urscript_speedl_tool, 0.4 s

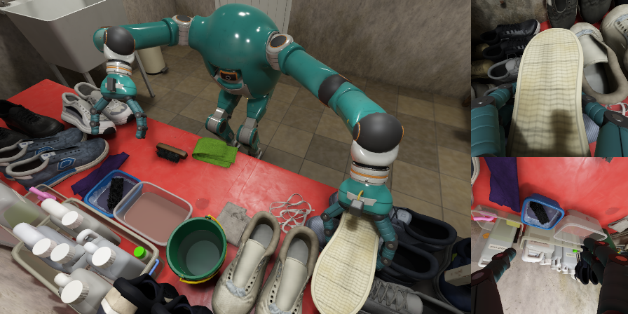R -331 411 425, -9 70 -70, 99 10 -3, 105, tips 0 -62 145, 12 61 147, -12 60 147. L 230 462 130, -6 80 -60, -75 36 55, 71, tips 0 46 145, 12 -45 147, -12 -38 147. Camera 611, -2 78 62, 100 2 0

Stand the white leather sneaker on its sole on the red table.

speedl(in_tool([0.000, 0.000, 0.000, 0.00, 0.00, 0.00]), a=5) # right
rq_move(40) # right
set_thumb([0.000, 0.000, 0.000]) # right
set_index([0.000, 0.000, 0.000]) # right
set_middle([0.000, 0.000, 0.000]) # right
speedl(in_tool([0.047, -0.033, -0.136, -0.01, 0.00, -0.01]), a=5) # left
rq_move(142) # left
set_thumb([0.000, 0.000, 0.000]) # left
set_index([0.000, 0.000, 0.000]) # left
set_middle([0.000, 0.000, 0.000]) # left
